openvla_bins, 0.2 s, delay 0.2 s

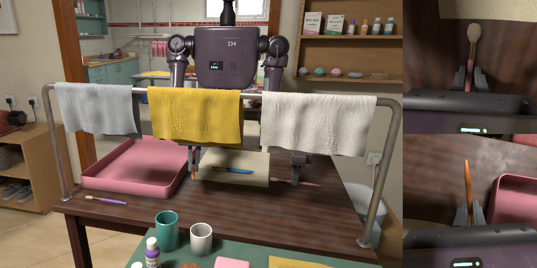R -27 114 919, -6 100 -6, -100 -6 -3, 10. L 331 165 974, 0 94 35, 29 -34 90, 17. Base. Camera 510, 0 -94 -35

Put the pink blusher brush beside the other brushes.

136 126 133 126 101 127 20 128 128 128 129 128 128 26 128 128 128
